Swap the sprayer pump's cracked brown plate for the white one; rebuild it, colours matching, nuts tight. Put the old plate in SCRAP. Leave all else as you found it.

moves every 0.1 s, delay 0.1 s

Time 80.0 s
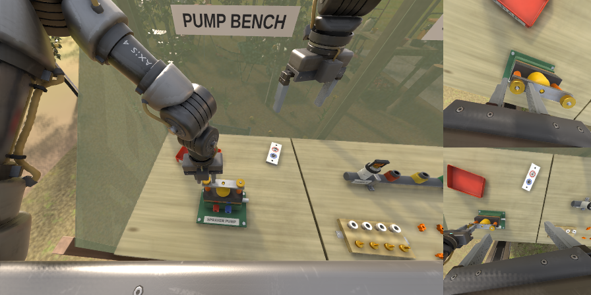C550 R551559334500600500598500522110e598481289 L488618310500600500600500503039e448499314 E500550

hold
hold
L500500500500497501500
L500500500500477501500
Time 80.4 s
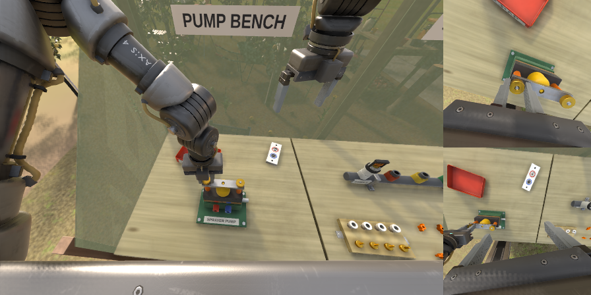C550 R551559334500600500598500522110e598481289 L488618310500600500600500504029e448499314 E500550

L500499500500456500500e499501501
L500499500500443500500
L500499500500442500500
L500499500500441500500e498502501
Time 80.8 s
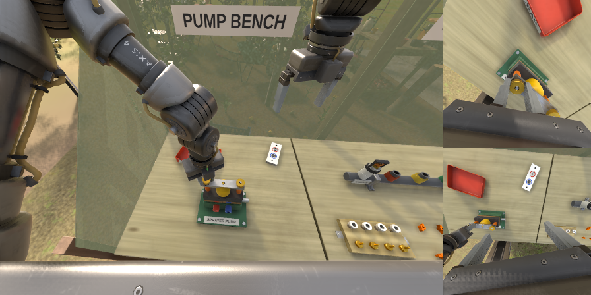C550 R551559334500600500598500522110e598481289 L488618310500600500580500561029e447501315 E500550

L500500500500441500500
L500500500500441500500e498501501
L500500500500441500500
L500500500500441500500e498501501
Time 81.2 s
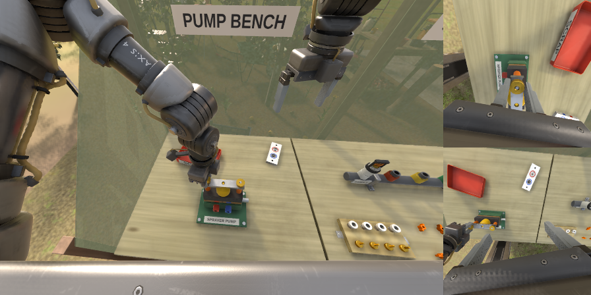C550 R551559334500600500598500522110e598481289 L488617310500600500508500600029e447501315 E500550

L500499500500441500500
L500499501500441500500
L500499501500441500500e498502502
L500499501500441500500
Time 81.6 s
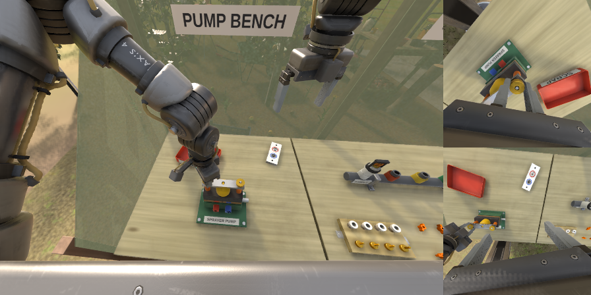C550 R551559334500600500598500522110e598481289 L488617310500600500431500573029e446502316 E500550

L500499501500442500500e498501501
L500499501500442500500
L500499501500442500500e498501501
L500499501500441500500
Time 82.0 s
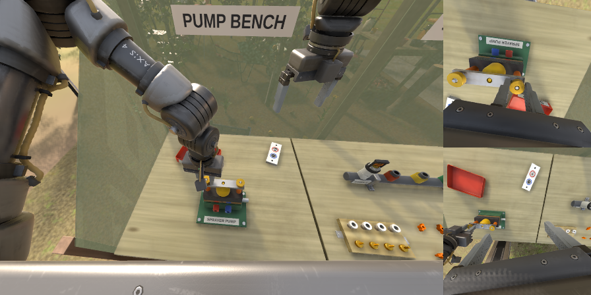C550 R551559334500600500598500522110e598481290 L488617310500600500400500498029e445504317 E500550

L500500501501441500500e498501501
L500500501500441500500
L499500501500442500500e498501501
L499500501500441500500
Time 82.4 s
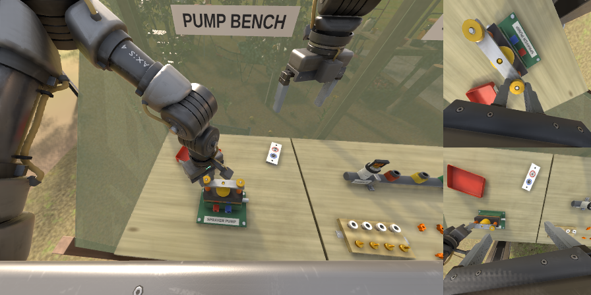C550 R551559334500600500598500522110e598481290 L488617310500600500435500424029e444504318 E500550

L499500501500441500500
L499499501500442500500e499502500
L499499501500441501500
L499499500500441501500
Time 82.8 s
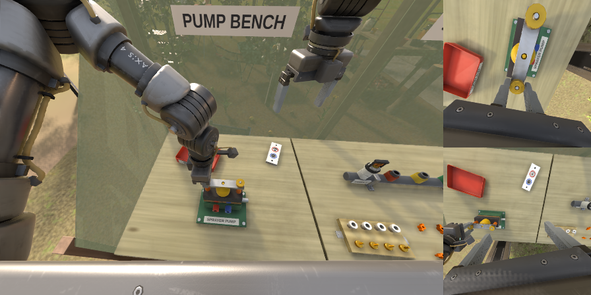C550 R551559334500600500598500522110e598481289 L488617310500600500512500401029e443505318 E500550

L499499500500445500500e498502501
L499500500500464500500
L499500500500486500500
hold
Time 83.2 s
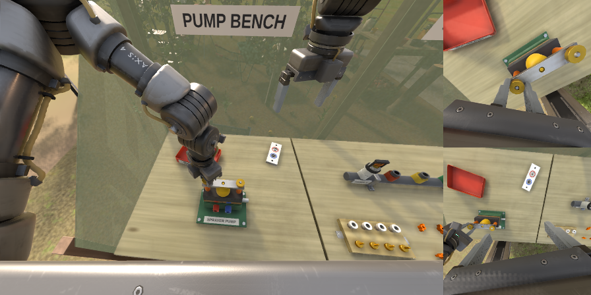C550 R551559334500600500598500522110e598481289 L488617310500600500568500427029e442506319 E500550

hold
L499500500500500500510
hold
hold
hold
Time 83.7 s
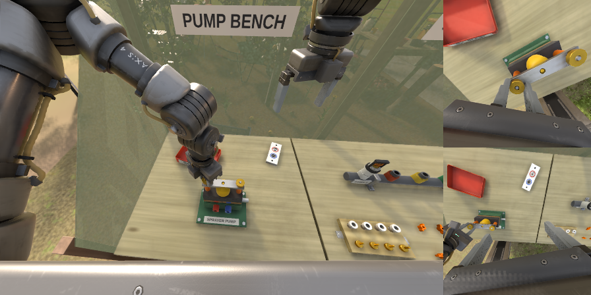C550 R551559334500600500598500522110e598481289 L488617310500600500569500428037e442506319 E500550

L500499500500504500500
L500499500500523500500
L501500500500545500500e503497498
L500500499500556500500
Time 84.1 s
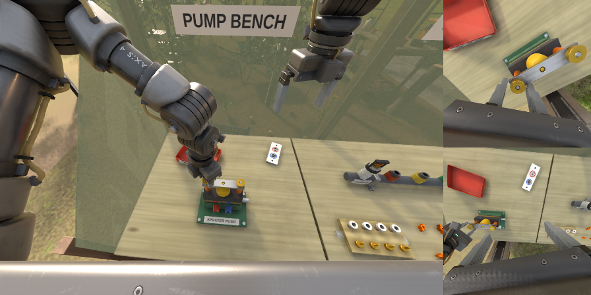C550 R551559334500600500598500522110e598481289 L488617310500600500552500414039e443506318 E500550

L500500500500558500500
L500500500500559500500e502497498
L500500500500560500500
L500500499500559500500
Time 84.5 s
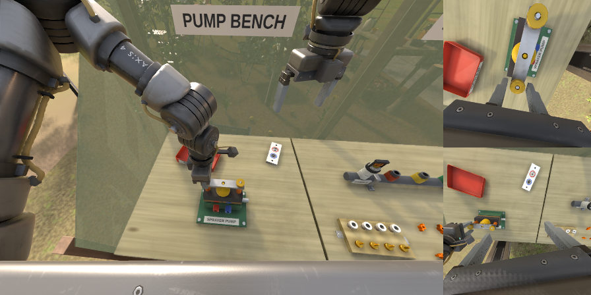C550 R551559334500600500598500522110e598481289 L488617310500600500472500404039e444505318 E500550

L500500499500559500500e503497498
L500500500500558500500
L500499500500559500500
L500500500500558500500e502496498
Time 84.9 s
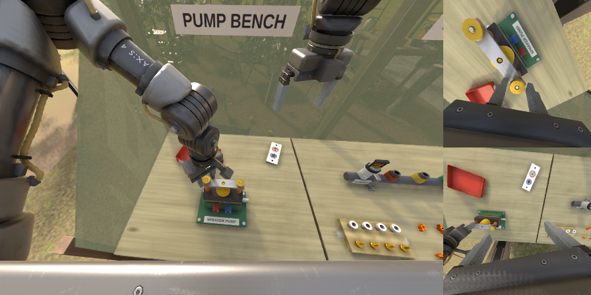C550 R551559334500600500598500522110e598481289 L488617310500600500410500456039e444504317 E500550

L500500500500559499500
L500500500500560499500e502496497
L500500500500560500500
L500500500500559500500
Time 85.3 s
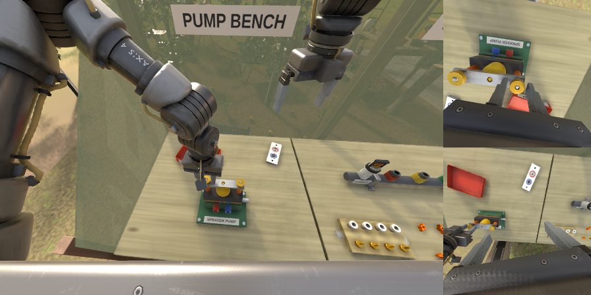C550 R551559334500600500598500522110e598481289 L488617310500600500407500538039e445502316 E500550

L500500500500559500500e502497498
L500500500500559500500
L499500500500558500500
L500499500500559500500e502496498
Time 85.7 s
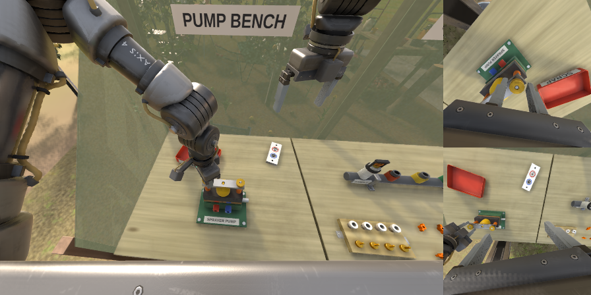C550 R551559334500600500598500522110e598481289 L488617310500600500466500594039e446502316 E500550

L500499500500559500500
L500500500500559500500e504495497
L500500500500558500500
L500500500500558500500
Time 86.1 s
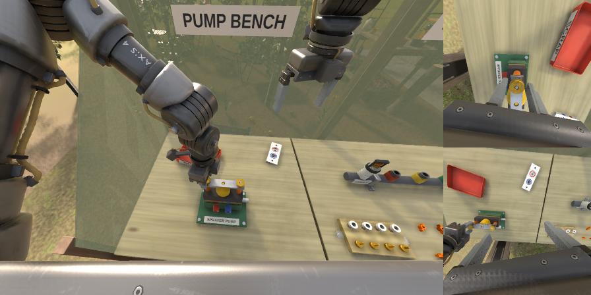C550 R551559334500600500598500522110e598481289 L488617310500600500548500588039e448500314 E500550

L500500499500558500500e501498498
L500500500499559500500
L500500500499555500500e502497498
L500500500500536500500
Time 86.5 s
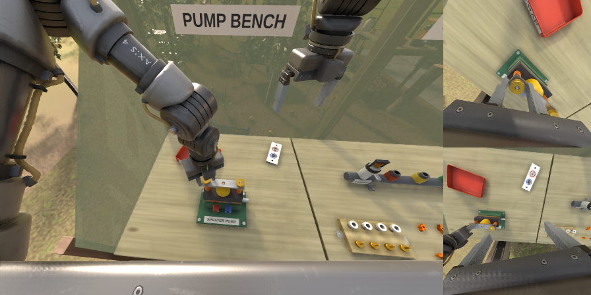C550 R551559334500600500598500522110e598481289 L488617310500600500597500525039e448499314 E500550

L500500500500514500500
hold
hold
hold
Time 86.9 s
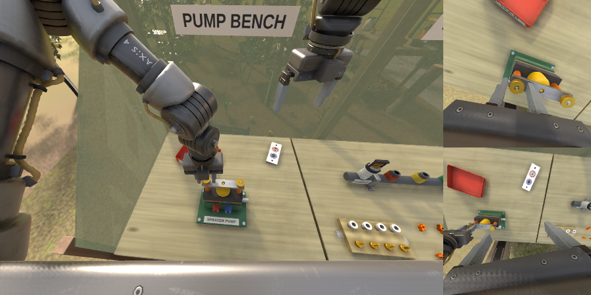C550 R551559334500600500598500522110e598481289 L488617310500600500600500503039e448499314 E500550

L499500500500500500461
hold
hold
hold
hold
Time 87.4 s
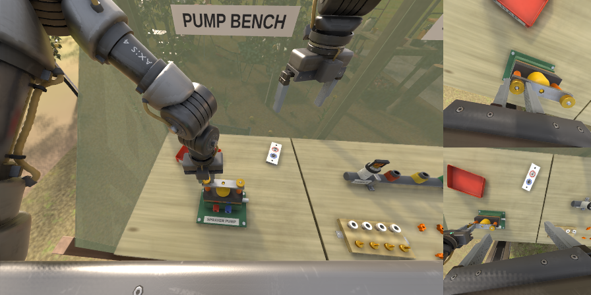C550 R551559334500600500598500522110e598481289 L488617310500600500600500503029e448499314 E500550

hold
L500499499500487500500
L500499499500465500500
L500499499500448500500e499501501
L500499499500443500500
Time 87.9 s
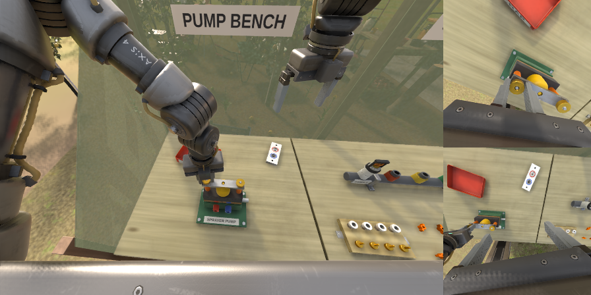C550 R551559333500600500598500522110e598481289 L488617310500600500594500534029e448500314 E500550

L500499499501442500500
L500499500500441500500e498502501
L501499500500441500500
L501499500500441500500
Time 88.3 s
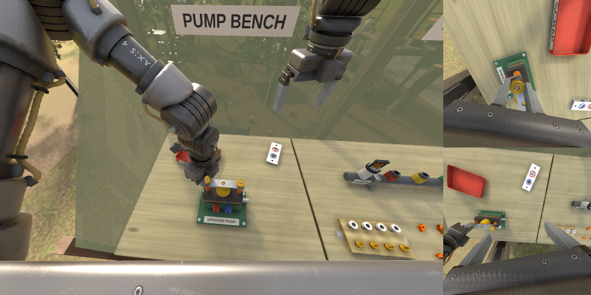C550 R551559333500600500598500522110e598481289 L488617310500600500538500592029e447501315 E500550

L501499500500442500500e498502501
L501499500500440500500
L501499501500442500500e499501501
L501499501500442500500
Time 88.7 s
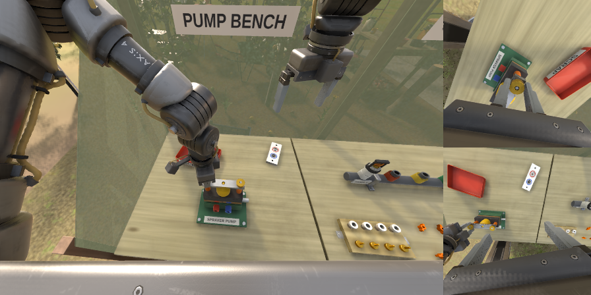C550 R551559334500600500598500522110e598481289 L488617310500600500457500590029e446502316 E500550

L501499501500442500500
L500499501500440500500e498502501
L500499501500441500500
L500499501500441500500
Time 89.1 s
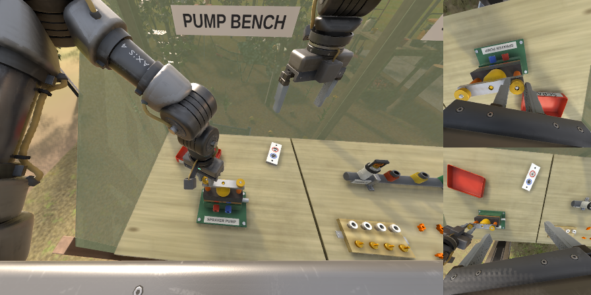C550 R551559334500600500598500522110e598481290 L488617310500600500404500529029e445503317 E500550

L500499502500441500500e499502500
L500499502500441500500
L499499502500441500500
L499499501500441501500e499501501
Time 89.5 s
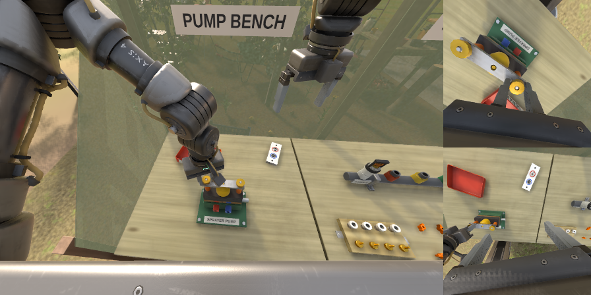C550 R551559334500600500598500522110e598481290 L488617310500600500414500448029e444504318 E500550

L499499501500440501500
L499499501500441500500
L499499501500441500500e499501500
L499499501500442501500
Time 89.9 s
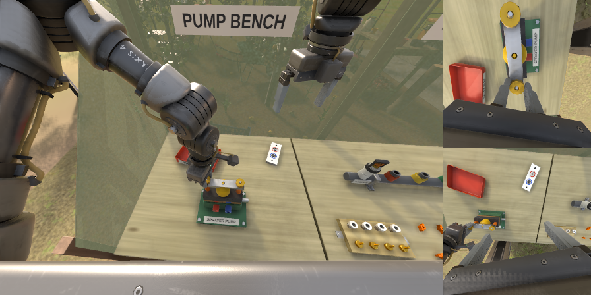C550 R551559334500600500598500522110e598481289 L488617310501600500482500402029e443505318 E500550

L499499501500441501500
L499499500500442500500e497502502
L499499500500453500500
L499499500500476500500
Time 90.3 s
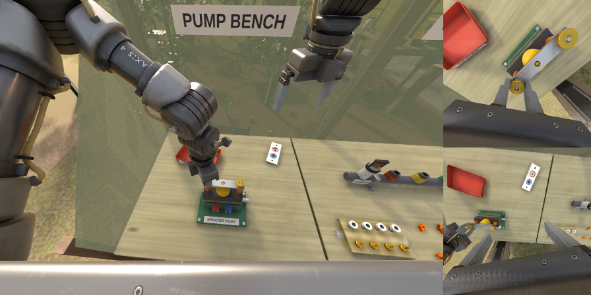C550 R551559334500600500598500522110e598481289 L488617310500600500559500419029e443506319 E500550

hold
hold
L499500500500500500510
hold
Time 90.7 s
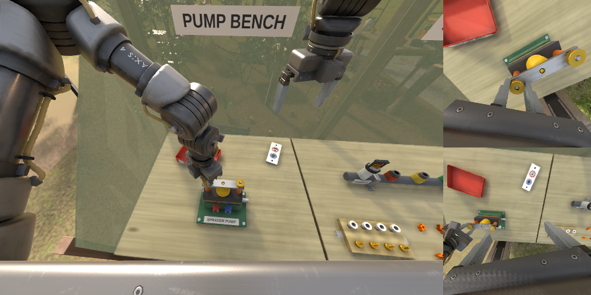C550 R551559334500600500598500522110e598481289 L488617310500600500569500427029e442506319 E500550

hold
hold
L500499499500504500500
L500499499500522500500
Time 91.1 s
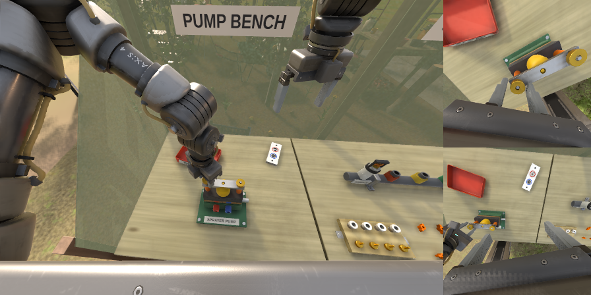C550 R551559334500600500598500522110e598481289 L488617310500600500569500427039e442506319 E500550

L500500500500542500500e502497498
L500500500500553500500
L500500500500556500500
L500500500500556500500e503497497
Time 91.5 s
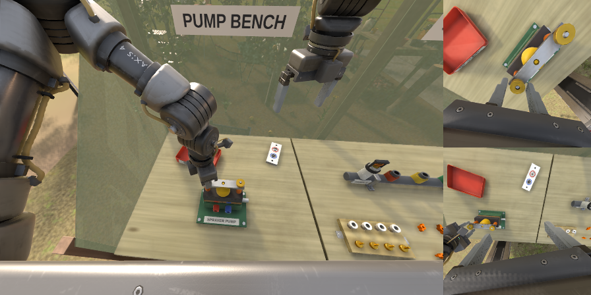C550 R551559334500600500598500522110e598481289 L488617310500600500517500401039e443505318 E500550

L500500500500556500500
L500499500500556500500
L500500500500555500500e503497498
L500500500500556500500
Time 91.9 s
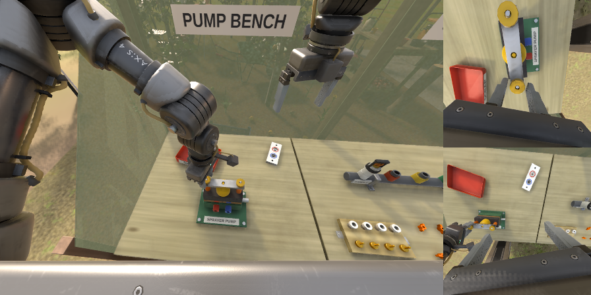C550 R551559334500600500598500522110e598481289 L488617310500600500450500414039e443504318 E500550

L500500500500555500500
L500500500500555500500e502497498
L500500500500555500500
L500499500501556500500
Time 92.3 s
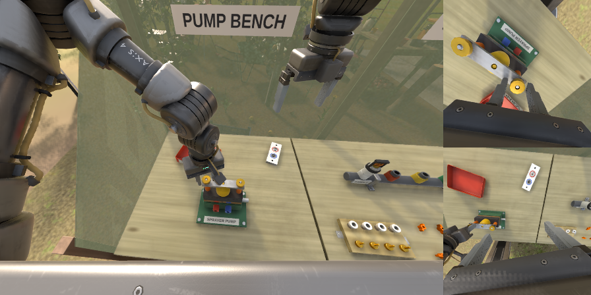C550 R551559334500600500598500522110e598481289 L488617310500600500401500485039e445503316 E500550

L500499499500555500500e502497498
L500500499500556500500
L500500500500556500500e502497498
L500500500500556500500
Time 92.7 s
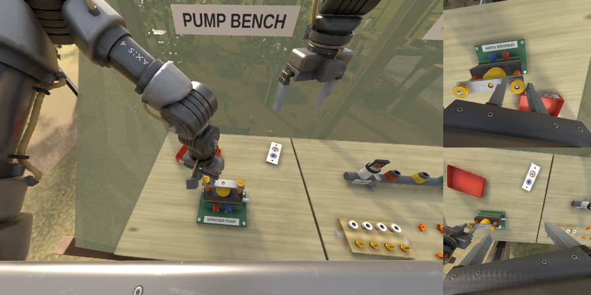C550 R551559334500600500598500522110e598481289 L488617310500600500420500559039e446502316 E500550

L500500500500556500500e502496498
L500500500500555500500
L499500500500553500500e502496498
L500500500500533500500
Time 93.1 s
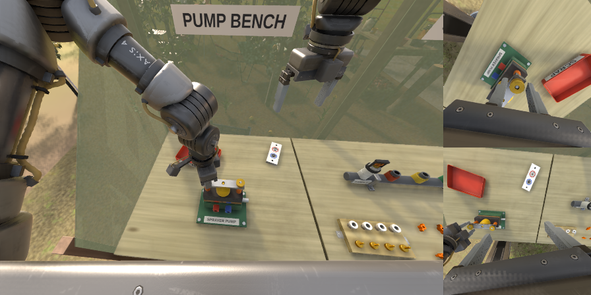C550 R551559334500600500598500522110e598481289 L488617310500600500485500599039e447501315 E500550

L500500500500514500500
hold
hold
L500500500500499500461
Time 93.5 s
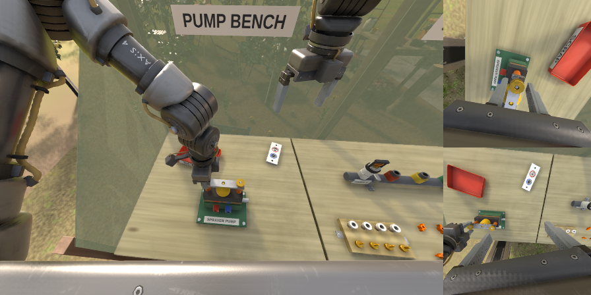C550 R551559334500600500598500522110e598481289 L488617310500600500506500600039e447501315 E500550

hold
hold
hold
hold
hold
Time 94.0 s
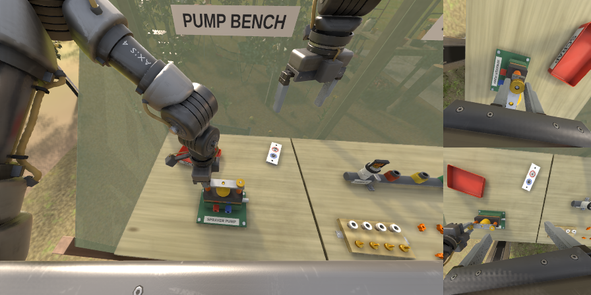C550 R551559334500600500598500522110e598481289 L488617310500600500506500600029e447501315 E500550

L500499500500497500500
L500499500500479500500
L500499500500458500500e497501501
L500499500500447499500
L500499500500445500500e497501501
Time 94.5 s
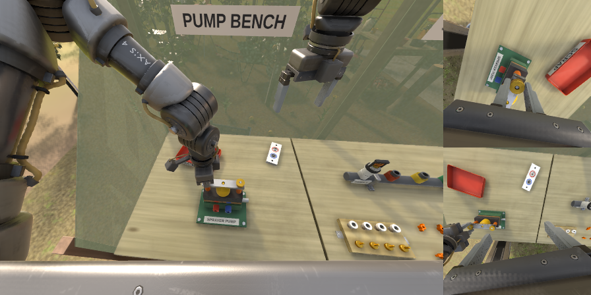C550 R551559334500600500598500522110e598481289 L488617310500600500468500595029e446502315 E500550

L500499500500446500500
L500499500500445500500e498500501
L500498500500445500500
L500498500500445500500
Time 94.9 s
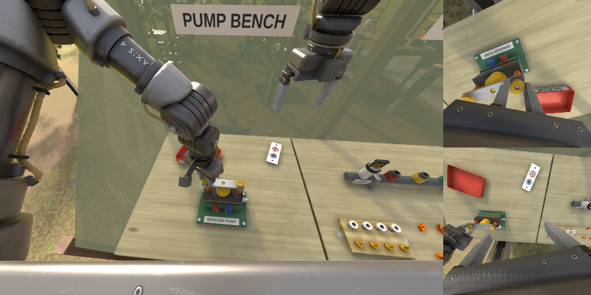C550 R551559334500600500598500522110e598481289 L488617310500600500411500545029e445502316 E500550

L500498500500445500500e497501501
L500498500500445500500
L500498500500445500500e498499500
L500498501500445500500
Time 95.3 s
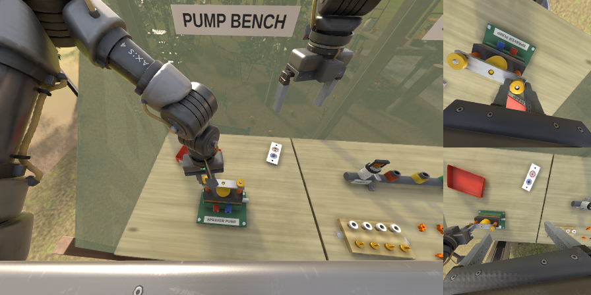C550 R551559334500600500598500522110e598481289 L488617310500600500405500469029e444503317 E500550

L500498500500445500500
L500497500500445500500e497500500
L500497500500445500500
L500497500500445500500
